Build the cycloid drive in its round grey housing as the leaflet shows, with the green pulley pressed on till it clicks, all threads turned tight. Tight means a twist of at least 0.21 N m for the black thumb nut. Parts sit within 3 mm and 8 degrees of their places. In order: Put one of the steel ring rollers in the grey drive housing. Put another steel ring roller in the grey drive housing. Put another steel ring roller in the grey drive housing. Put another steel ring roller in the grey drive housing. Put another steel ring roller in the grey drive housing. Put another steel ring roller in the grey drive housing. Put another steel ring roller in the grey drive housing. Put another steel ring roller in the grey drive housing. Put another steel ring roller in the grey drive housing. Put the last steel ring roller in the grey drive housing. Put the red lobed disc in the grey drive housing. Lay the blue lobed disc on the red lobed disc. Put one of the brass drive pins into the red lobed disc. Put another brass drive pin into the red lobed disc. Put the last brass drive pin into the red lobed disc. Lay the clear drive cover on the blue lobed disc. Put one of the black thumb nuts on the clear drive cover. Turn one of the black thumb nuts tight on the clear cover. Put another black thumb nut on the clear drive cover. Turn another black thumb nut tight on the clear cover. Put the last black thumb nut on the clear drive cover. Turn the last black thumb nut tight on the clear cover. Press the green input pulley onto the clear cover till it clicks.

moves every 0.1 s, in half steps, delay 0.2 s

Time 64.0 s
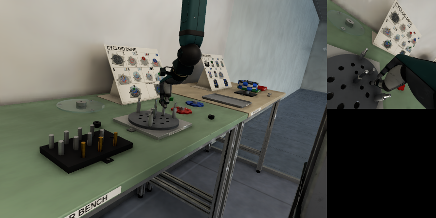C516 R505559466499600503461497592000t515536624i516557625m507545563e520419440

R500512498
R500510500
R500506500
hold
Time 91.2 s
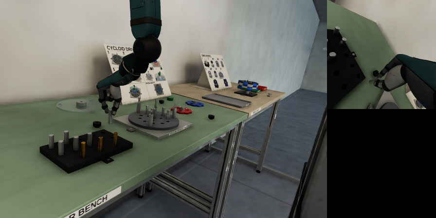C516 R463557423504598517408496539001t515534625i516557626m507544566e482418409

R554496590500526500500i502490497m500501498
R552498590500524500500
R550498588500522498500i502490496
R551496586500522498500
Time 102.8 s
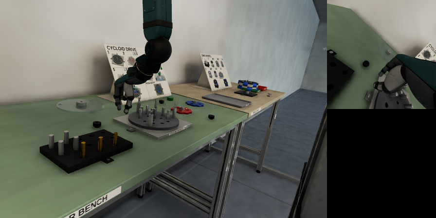C516 R470557431498600503426497567010t515529624i515565625m507544569e490418418

R438504409498472500500m500500502
R438504409498472500500
R440504409500472500500
R442506409500474500500
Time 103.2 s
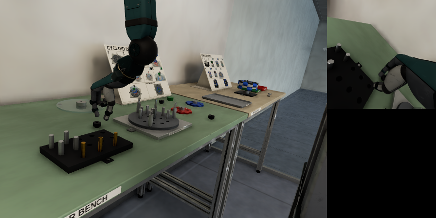C516 R456559410497600502412497547010t515529624i515565625m507543574e479419404

R443508415498476502500
R450514424498480502500
R470522453500488500500
R489526480
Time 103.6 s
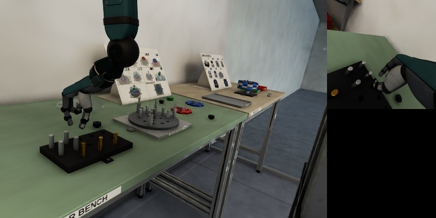C516 R445560394497600502405496531010t515529624i515565625m507543574e472420389

R499518496
R500508498500500500500
hold
hold
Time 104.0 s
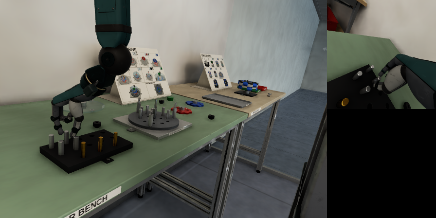C516 R442565388497600501404497526010t515529624i515565625m507543574e470425384

hold
hold
Rt500504500i500496500
hold
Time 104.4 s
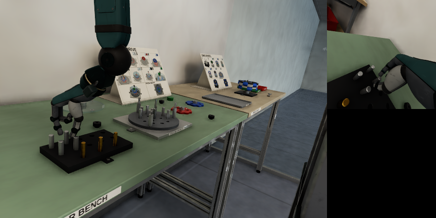C516 R441565387497600501403497526010t515529624i515565625m507543574e470425384

Rt500504500i500496500
Rt500504500i500495500
hold
Rt500504500i501495500
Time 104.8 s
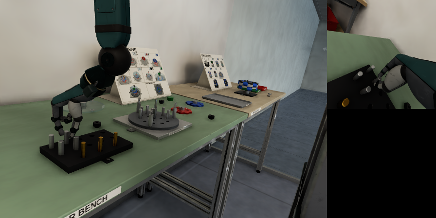C516 R441565387497600501403497526004t515533624i515561625m507543574e470425384

Rt500501499i500498499
Rt500505498i501494498m500500499
Rt501508497i502491497m500500497
Ri501492497
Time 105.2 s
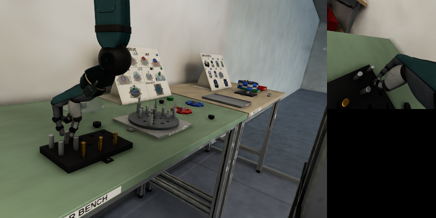C516 R441565387497600501403497526001t515534624i516558626m507543574e470425384

Rt501509498i501492497m500500497
Ri501492497m500500497
Rm500500497
Rt501509497m500500497
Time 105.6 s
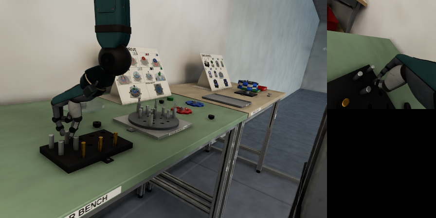C516 R441565387497600501403497526000t515535624i516557625m507544571e470425384

Ri501491497m500500497
R500490500m500500497
R500474500t501509497m500500497
R512464518500506500500
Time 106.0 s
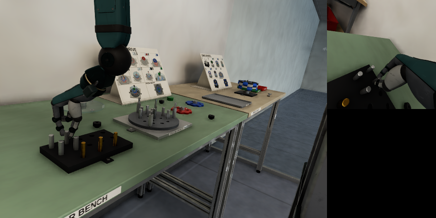C516 R441565387497600501403497526000t515535624i516557625m507544567e470425384

R529464550500514500500m500501498
R546472577500522500500
R556484591500526500500
R562490595500528500500
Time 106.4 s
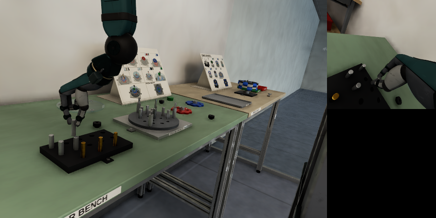C516 R445557394497600501406496533000t515535624i516557625m507545564e472419388

R566492594500530500500
R570492592500530500500
R576492591500530500500
R581494586502530500500
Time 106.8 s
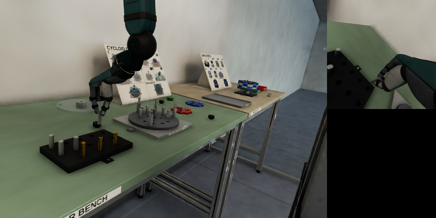C516 R458555414497600501415496552001t515536624i516557625m507545564e479416403

R586496580500530498500
R591496575500530498500
R596496568502530500500
R601498560502530500500
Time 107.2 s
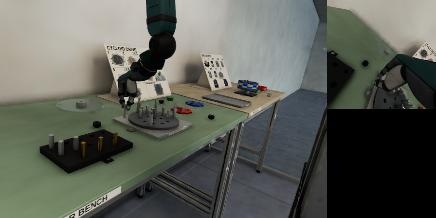C516 R475554431497600502429497570001t515536624i516557625m507545564e490415419

R603500555500532498500
R604502551500532498500
R602506548500530498500
R579516539500524498500
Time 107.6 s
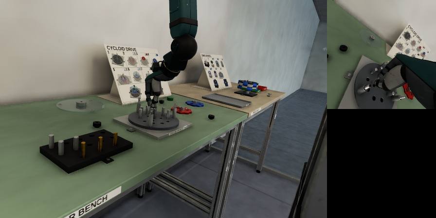C516 R493554442498600503445496583001t515536624i516557625m507545564e505415432

R545528522500514500500
R519526509
R506514503
hold
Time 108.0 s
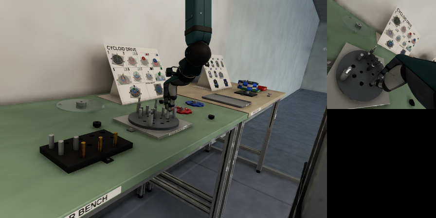C516 R509557450498600503460497592001t515536624i516557625m507545564e518419439

hold
hold
hold
R500504502
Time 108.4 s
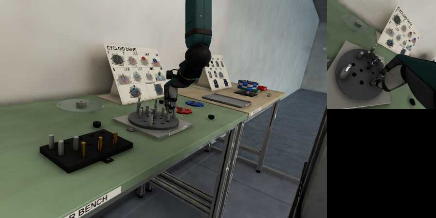C516 R510559451499600503460497592001t515536624i516557625m507545564e519421439

R502508502500500500500
R502510500
R500512500
R500512500
R500510500
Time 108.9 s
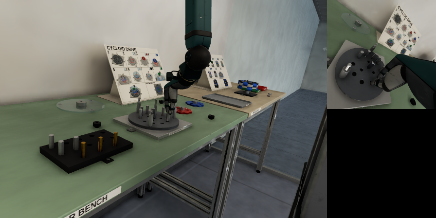C516 R510560451499600503460497592001t515536624i516557625m507545564e519422440

hold
R500502500
hold
hold
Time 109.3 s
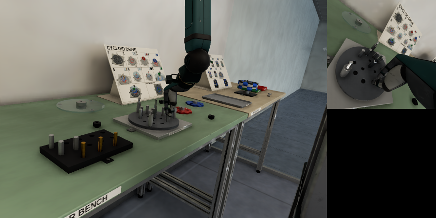C516 R510562451499600503460497592001t515536624i516557625m507545564e519424440

R500498500t501507498i501493498m500500499
Rt500502499i500498499
R500498500t500499500i500501500m500500501
R500494500m500500501
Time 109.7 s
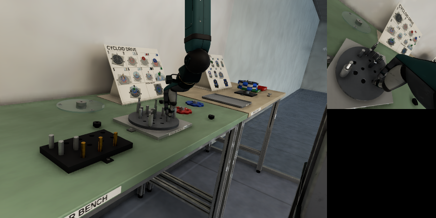C516 R510562451499600503460497592001t515535624i516558625m507545563e519424440

R500482500t500498500i500502500
R499470496t500496500i499504500
R485456480500494500500i499505500m500500502
R465448461500486500500t500497500
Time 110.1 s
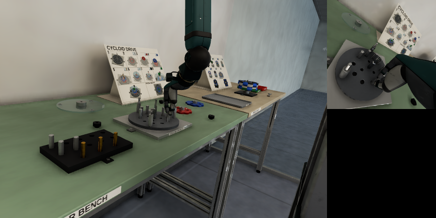C516 R510560451499600503460497592004t515533624i516559625m507545564e519422440

R448458440500478500500m500498505
R437476427500474500500t500499500i500501500m499499504
R432486422500470500500i500501500
R430490422500468500500m500500502
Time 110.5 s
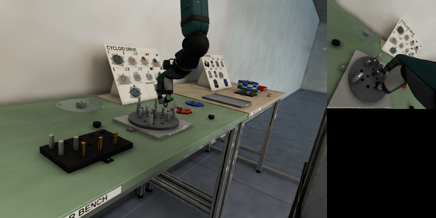C516 R502550441498600503449496586009t515530624i515564625m507544568e512413436

R430492420500468500500m500500502
R428494419500468502500m500500502
R428498419500468502500m500500502
R430504420498468500500m500500502
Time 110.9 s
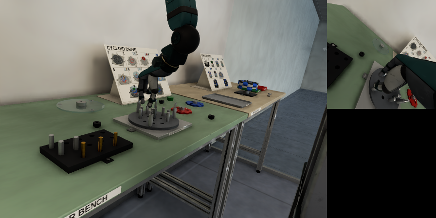C516 R488548424498600503430496572010t515530624i515565625m506543570e496412424

R430510420498468500500m500500502
R430514420500468502500m500500502
R430520420500470502500m500500502
R432526420498470500500
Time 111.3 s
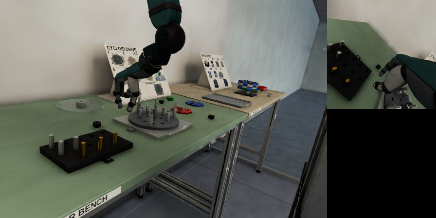C516 R475549410498600502417497556010t515530624i515565625m506543572e483412409

R434530420498472500500
R436532423498474500500
R441536429500476502500
R450536439500480502500
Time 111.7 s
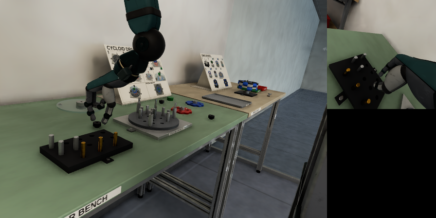C516 R461555393497600502407497536009t515530624i515565625m506543574e474417392

R471534462
R490530484500496500500
R499518496
hold
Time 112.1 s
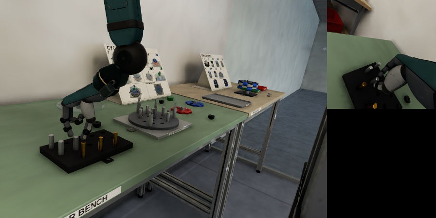C516 R450563381497600501403496522009t515530624i515565625m506543574e470423381

hold
hold
hold
Rt500503500i500495500
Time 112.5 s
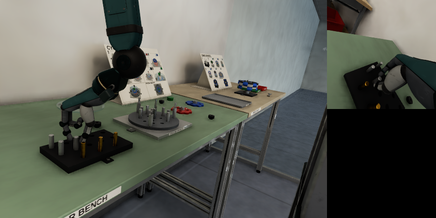C516 R450565381497600501402496522009t515530624i515565625m506543574e470426380

hold
Rt500503500i500495500
Rt500503501i501495500
Ri501495500
Rt500504500i501494500
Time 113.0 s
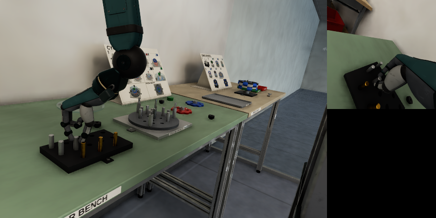C516 R450565381497600501402496522004t515532624i515560626m506543574e470426380

Rt500502499i500498499
Rt501506498i501494498m500500499
R500502500t501510496i501491496m500500497
Rt501511496i502490496
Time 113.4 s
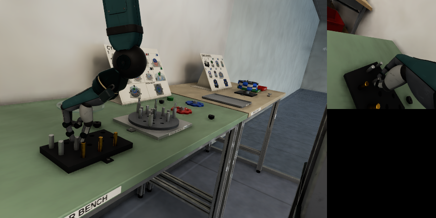C516 R450565381497600501402496522002t515533625i516557626m506543574e470426380

Rt501511497i502489496m500500497
Rm500500497
Rm500500497
Rm500500497
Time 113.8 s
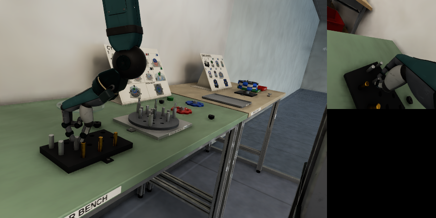C516 R450565381497600501402496522000t515535624i516556625m507543572e470426380

hold
R500498500m500500497
R500486500
R503472505500502500500m500500497
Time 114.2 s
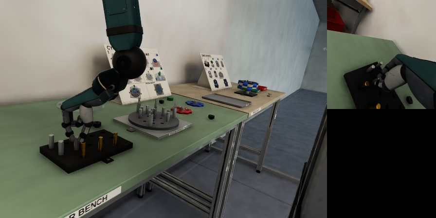C516 R450565381497600501402496522000t515535624i516557625m507544568e470426380

R515466526500508500500
R532468549500516500500
R543480571500522500500m500501498
R549492583500526500500
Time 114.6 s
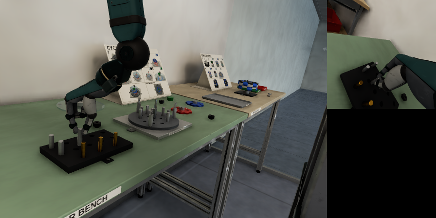C516 R452560383497600501403496524000t515535624i517557625m507544565e470421382

R552498588500530500500
R554498588500530500500
R556498589500530500500
R556498591502530500500
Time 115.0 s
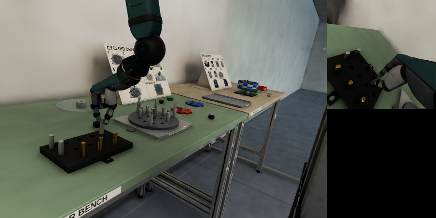C516 R463557402497600501411496545001t515535624i517557625m507545563e475419397

R556498591502528498500
R554498588500528498500
R554496588500530500500
R556496589502528500500
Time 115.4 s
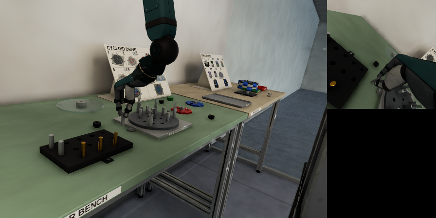C516 R474557420497600502423496563001t515535624i517557625m507545563e485419413

R555498586502526498500
R550500580500524498500
R535508553500516500500
R519516527502508500500
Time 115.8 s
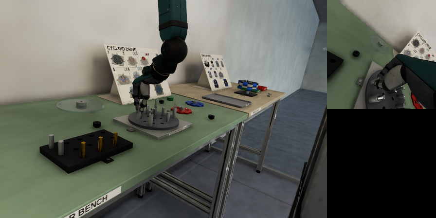C516 R485556438498600502437497578001t515535624i517557625m507545563e498418426

R509512509
R503504505
hold
hold
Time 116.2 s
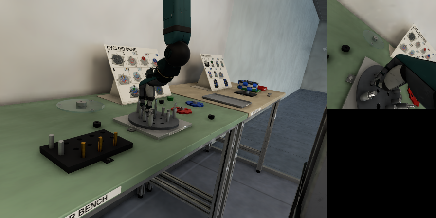C516 R488559444498600503442496581001t515535624i517557625m507545563e503420430

hold
hold
R500504500t502510497i501490497
R502508502
R502510500
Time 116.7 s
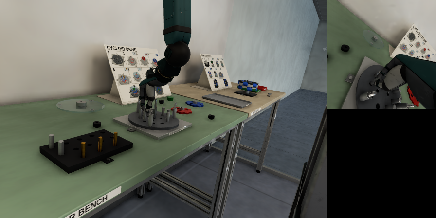C516 R488559444498600503442496581001t515535624i516557625m507545563e503420431

R500510500
R498510500
R500508500
hold
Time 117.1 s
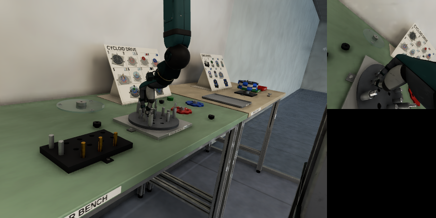C516 R489561444498600503442496581001t515535624i516557626m507545563e503422431

hold
R500500500
hold
Rt501508498i501492497
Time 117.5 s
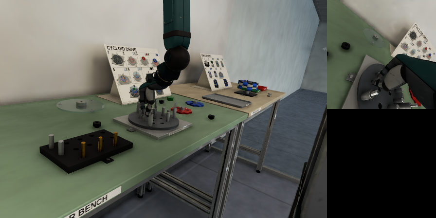C516 R489562444498600503442496581001t515535624i516557626m507545563e503423431

R500498500t500503499i500497499
Rt500499500i500501500
R500498500t500497500i500503500
R500494500t500499500i500501500
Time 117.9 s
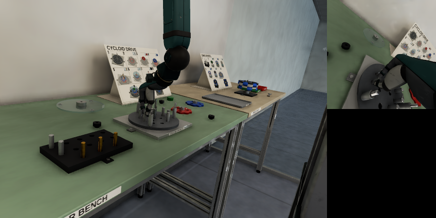C516 R489562444498600503442496581002t515534624i516557626m507545563e503423431

R500480498t500498500i499502500
R495468493500498500500t500496500i499506500m500499504
R470474466500488500500
R444488436500478500500m500499508
